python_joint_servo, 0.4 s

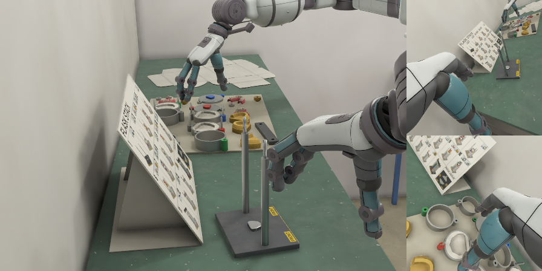R joints 117 81 -93 106 95 -51 -10, 678 -439 146, 0 0 -100, 83 55 0, 119, tips 21 -14 152, 30 130 154, 6 130 155. L joints 81 99 -52 107 134 -60 -46, 551 501 262, 3 -23 -97, -66 73 -19, 119, tips 22 14 152, 30 -130 154, 6 -130 154. Torso joints 450. Base. Camera 734 1163 620, -3 -93 -36, -100 4 -4
right.servo_j([2.035, 1.410, -1.631, 1.856, 1.664, -0.887, -0.178])
right.gripper.move(0.119)
right.move_thumb(0.021, -0.014, 0.152)
right.move_index(0.030, 0.130, 0.154)
right.move_middle(0.006, 0.130, 0.155)
left.servo_j([1.417, 1.725, -0.909, 1.862, 2.346, -1.052, -0.811])
left.gripper.move(0.119)
left.move_thumb(0.022, 0.014, 0.152)
left.move_index(0.030, -0.130, 0.154)
left.move_middle(0.006, -0.130, 0.154)
torso.move(0.450)
base.move(0.000, 0.000, 0.000)

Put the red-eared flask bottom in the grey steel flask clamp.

right.servo_j([1.982, 1.405, -1.643, 1.844, 1.647, -0.828, -0.192])
right.gripper.move(0.107)
right.move_thumb(0.021, -0.006, 0.153)
right.move_index(0.030, 0.121, 0.155)
right.move_middle(0.006, 0.122, 0.154)
